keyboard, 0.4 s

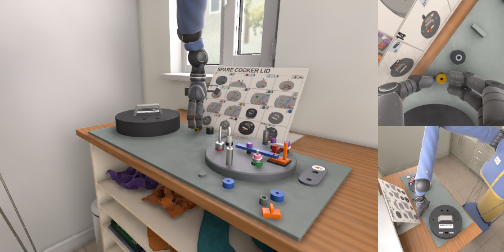R 32 254 885, -1 100 -2, -20 -2 -98, 28, tips 0 -26 159, 15 24 160, -15 24 160. Base. Camera 278, 0 27 96, 100 1 0

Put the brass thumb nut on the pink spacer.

> f10
